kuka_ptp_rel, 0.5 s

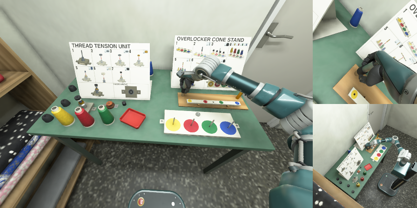R joints 82 47 -81 95 -117 63 -142, 633 -135 58, -1 0 -100, 97 25 0, 31, tips 15 24 124, 24 71 125, 6 70 125, -10 40 65, -21 39 59. Torso joints 555. Base. Head 3 49. Camera 132 1 493, 65 4 -76, 5 -100 0

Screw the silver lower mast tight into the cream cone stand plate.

PTP_REL {A1 -0.33, A2 -0.06, A3 -0.13, A4 -0.19, A5 -0.25, A6 -0.37, A7 0.02}
GRIP(25.0)
SET_thumb({thumb_x 0.1, thumb_y -2.3, thumb_z 0.3})
SET_index({index_x 0.0, index_y -6.9, index_z -0.2})
SET_middle({middle_x 0.0, middle_y -6.6, middle_z -0.1})
SET_ring({ring_x 0.0, ring_y 0.0, ring_z 0.9})
